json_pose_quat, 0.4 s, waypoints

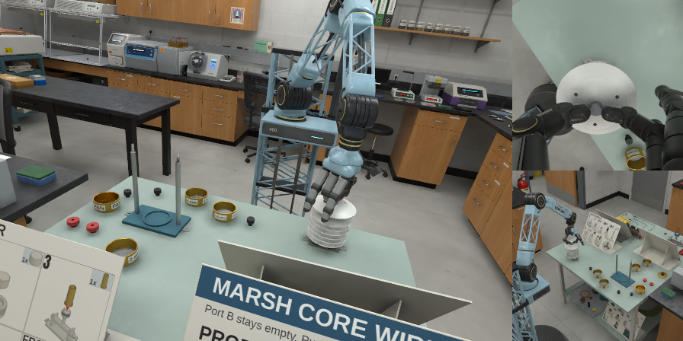R 678 238 167, -2 0 -100, 85 -52 -2, 14, tips 0 -22 158, 30 95 176, 0 15 160, -30 98 175. Base. Camera 1526 151 619, -89 -17 -43, -24 96 11
{"arm": {"position": [0.678, 0.238, 0.167], "rotation": [0.005, -0.872, -0.489, 0.011], "gripper": 0.014, "thumb": [0.000, -0.022, 0.158], "index": [0.030, 0.095, 0.176], "middle": [0.000, 0.015, 0.160], "ring": [-0.030, 0.098, 0.175]}, "base": [0.000, 0.000, 0.000]}

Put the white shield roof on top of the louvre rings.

{"arm": {"position": [0.678, 0.238, 0.153], "gripper": 0.000, "thumb": [0.000, -0.017, 0.155], "middle": [0.000, 0.008, 0.156]}}
